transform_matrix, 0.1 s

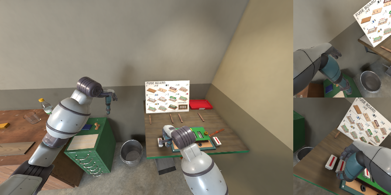R 506 -104 43, -2 0 -100, 99 13 -2, 49, tips 21 23 153, 33 92 155, 9 92 155. L 649 298 210, 0 0 -100, -100 0 0, 119, tips 21 13 152, 30 -130 154, 6 -130 154. Base. Camera 139 7 683, 79 6 -61, 8 -100 0
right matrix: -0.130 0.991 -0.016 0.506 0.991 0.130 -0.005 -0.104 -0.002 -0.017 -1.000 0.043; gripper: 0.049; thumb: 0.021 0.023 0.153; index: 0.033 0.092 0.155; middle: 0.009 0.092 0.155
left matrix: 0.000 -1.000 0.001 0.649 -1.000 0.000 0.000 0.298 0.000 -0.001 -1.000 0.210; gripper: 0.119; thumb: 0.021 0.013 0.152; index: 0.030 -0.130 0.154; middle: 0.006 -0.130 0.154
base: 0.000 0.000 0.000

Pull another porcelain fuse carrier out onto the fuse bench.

right matrix: -0.131 0.991 -0.019 0.506 0.991 0.131 -0.005 -0.104 -0.002 -0.020 -1.000 0.042; gripper: 0.035; thumb: 0.021 0.027 0.152; index: 0.033 0.090 0.154; middle: 0.008 0.090 0.154
